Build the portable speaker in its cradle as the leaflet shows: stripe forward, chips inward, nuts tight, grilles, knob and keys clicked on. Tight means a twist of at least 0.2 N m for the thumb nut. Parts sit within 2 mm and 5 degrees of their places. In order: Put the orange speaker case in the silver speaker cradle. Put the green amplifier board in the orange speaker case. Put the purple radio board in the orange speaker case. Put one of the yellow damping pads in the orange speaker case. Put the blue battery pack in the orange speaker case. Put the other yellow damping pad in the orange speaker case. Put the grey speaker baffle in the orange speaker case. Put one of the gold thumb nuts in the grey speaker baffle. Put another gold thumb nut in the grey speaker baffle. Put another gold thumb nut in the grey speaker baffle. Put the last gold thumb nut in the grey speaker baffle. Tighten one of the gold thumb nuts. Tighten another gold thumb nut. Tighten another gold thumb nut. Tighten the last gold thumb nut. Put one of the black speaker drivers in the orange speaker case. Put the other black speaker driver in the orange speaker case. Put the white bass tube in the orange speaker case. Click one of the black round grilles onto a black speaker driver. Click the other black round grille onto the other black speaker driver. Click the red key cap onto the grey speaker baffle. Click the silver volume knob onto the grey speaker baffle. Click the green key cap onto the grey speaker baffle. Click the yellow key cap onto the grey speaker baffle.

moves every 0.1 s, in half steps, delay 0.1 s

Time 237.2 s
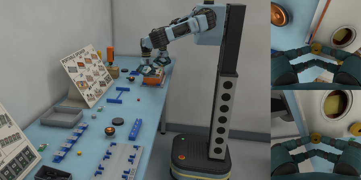C523 R551635685506599513409500542018t519483608i519517608m481506607r481495607e581569746 L517635626501599486600500510018t519518608i519484608m481494607r481505607e532559562

R519500481500654500500e521530496 L479500508500652500500
R513500478500654500500e523530497 L483498513500652500500
R509500477500646500500e523526497 L486498515500644500500
R504498481500606500500 L490498513500604500500
R502498489500560500500 L496498507499560502500
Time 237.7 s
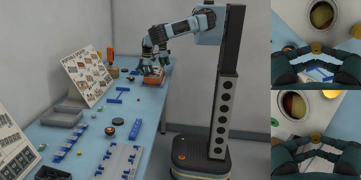C523 R554635681514599501491500600018t519483608i519517608m481506607r481495607e586574745 L513635628489599492559500420018t519518608i519484608m481494607r481505607e531555561

hold
hold
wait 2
Rt500503498i500495497m500496497r500504497 Lt500497498i500506496m500504497r500496497
Rt500501500i500501500m500499500r500499500 Lt500500499i500500499m500501500r500500501
Rt500498500i500502500m500502500r500498500 Lt500502500i500498500m500498500r500502500
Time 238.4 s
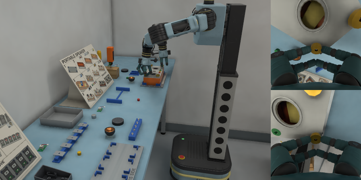C523 R554635680514599498508500600019t519483608i519517608m481506607r481495607e587576745 L512635629487599494545500410018t519518608i519483608m481494607r481505607e531554561

Rt500496500i500504500m500504500r500496500 Lt500504500i500496500m500496500r500504500
Rt500491502i500508502m500516500r500485500 Lt500508503i500492502m500484500r500516500
R503500499t500491503i500509503m500517501r500483501 Lt500508503i500490502m500483501r500517501
Rt500496502i500505502m500514502r500485502 Lt500504501i500495501
Rt500500499i500501500 Lm500492501r500508501
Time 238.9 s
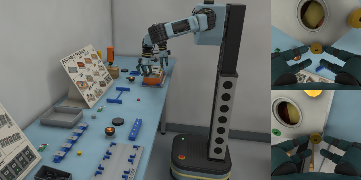C523 R554635680514599499508500600036t519474611i519526610m481520608r481481608e587576745 L512635629487599494545500411035t519526610i519475610m481480609r481520609e531554561

Rt500501499 Lt500499500
hold
R500498504500474500500m500501500 L505498496500474500500
R500494512500430500500 L509496489500430500500
R498494520500388500500 L515494486500388500500
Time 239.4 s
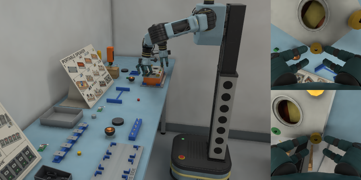C523 R554635680514599499501500600035t519474610i519526610m481525610r481475610e587576745 L513635628487599493551500414034t519525610i519474610m481475609r481525609e531554561

R494494522500362500500 L519494484500364500500
R488496521500352500500e473468502 L523496488500354500500
R484498519500348500500e475466503 L524498491500350500500
R482498515500348500500e476464504 L527500498500348500500
R478498510500348500500 L528500500500348500500
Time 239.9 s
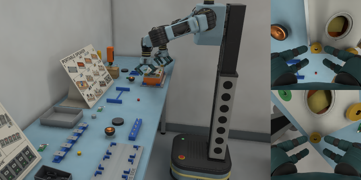C523 R551634685508599511419500559035t519474610i519526610m481525610r481475610e583571745 L517634626499599486600500491034t519525610i519474610m481475609r481525609e532557562

R476498504500348500500 L526500507500348500500
R477498500500348500500 L524498510500348500500
R478498494500346500500 L521498515500350500500e509516493
R478500489500346500500 L516498519500350500500
R481500484500346500500e488466504 L512500523500350500500
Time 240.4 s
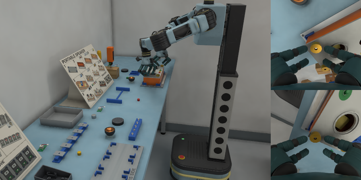C523 R546634685494599512410500457035t519474610i519526610m481525610r481475610e580565747 L522634628511599492557500582034t519525610i519474610m481475609r481525609e534562560

R485500479500348500500e488468504 L506500525500348500500
R488498477500348500500e490466505 L502498524500348500500
R494498475500348500500e491466507 L496498523500348500500
R501498475500348500500 L492498521500348500500
R507498474499348502500 L489500519501350498500
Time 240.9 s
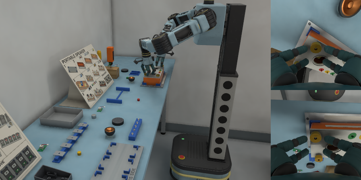C523 R543634681487599501494500400035t519474610i519526610m481525610r481475610e578558748 L522634633512599506456500590034t519525610i519474610m481475609r481525609e536566558

R512498477499348502500 L484498516500350500500
R515498479500346500500 L479500511500350500500
R520498482500346500500 L477498507500348500500
R523498486500346500500e486470496 L477500503502348501500
R524498491498348499500e484470492 L479498497502348501500
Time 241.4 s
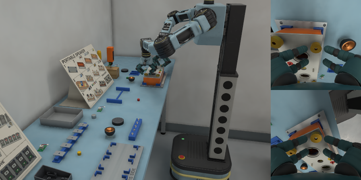C523 R546634676493599489585500447035t519474610i519526610m481525610r481475610e577553748 L518634636501599514400500506034t519525610i519474610m481475609r481525609e539570556

R525500497498348499500e483474490 L479498492502348501500
R527500502500348500500e485478491 L480500486500348500500
R526504507500346500500e482482487 L483504482500348500500
R521504508500372500500e484486488 L489504484500374500500
R513502506498418499500e487488490 L496504488499420502500
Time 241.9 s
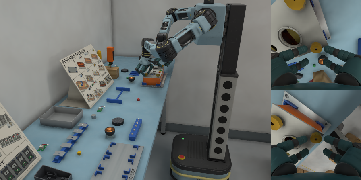C523 R551634676506599488588500548035t519474610i519526610m481525610r481475610e574548747 L513634634489599508445500416034t519525610i519474610m481475609r481525609e542575556

Re495494497 L499502495499460502500
R504500500500486500500
L501498498
hold
hold
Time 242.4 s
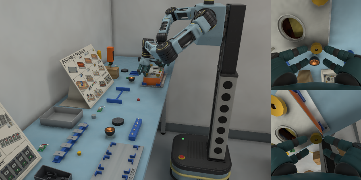C523 R552635676510599490573500569035t519474610i519526610m481525610r481475610e572546746 L512635633487599504469500405034t519525610i519474610m481475609r481525609e543577557

Rt500504499i500496499m500495499r500504499 Lt500497499i500504499m500505500r500495500
hold
Rt500504499i500496499r500505499 Li500504499r500495500
Rt500505500i500495500m500495500r500505500 Lt500495500i500505500m500505500r500495500
Rt500505500i500495500m500495500r500505500 Lt500495500i500505500m500505500r500495500
Rt500505500i500495500m500495500r500505500 Lt500495500i500505500m500505500r500495500
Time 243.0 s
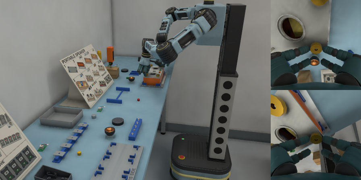C523 R552635676510599490573500569024t519480609i519520609m481519609r481480609e572546746 L512635633487599504469500405025t519520609i519480609m481481609r481519609e543577557

Rt500505500i500500499m500495500r500505500 Lt500500499i500505500m500505500r500495500
Rt500500499i500501499m500495500r500505500 Li500500499m500505500r500495500
Rt500499499m500495500r500505500 Lm500505500r500495500
Rm500495500r500505500 Li500499500m500505500r500495500
Rm500495500r500505500 Lm500505500r500495500
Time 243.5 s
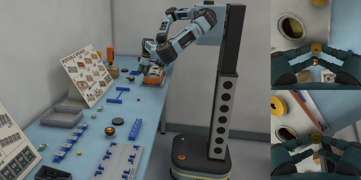C523 R552635676510599490573500569023t519482609i519521609m481512609r481487609e572546746 L512635633487599504469500405022t519520609i519481609m481488609r481512609e543577557

Rm500495500r500505500 Lm500505500r500495500
Rm500495500r500505500 Lm500505500r500495500
Rm500495500r500505500 Lt500499500i500502499m500501499r500499499
Rt500502499i500498499m500499499r500501499 Lt500496498i500507496m500504496r500496496
R498498499500526500500t500504498i500493497m500496496r500505496 L505500503500526500500t500493496i500511493m500508492r500492492
